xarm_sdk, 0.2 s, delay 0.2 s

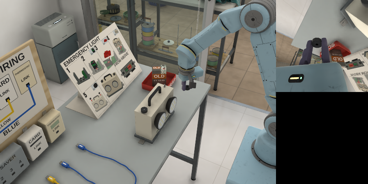R 483 -72 101, 1 0 -100, 61 79 1, 25. Camera 115 893 928, 42 -65 -64, -86 -51 -4
arm.set_servo_cartesian([482.7, -71.6, 101.3, 179.5, 0.5, 142.6])
arm.set_gripper_position(292)

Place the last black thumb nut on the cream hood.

arm.set_servo_cartesian([510.5, -28.3, 179.6, 179.6, 0.1, 148.1])
arm.set_gripper_position(155)
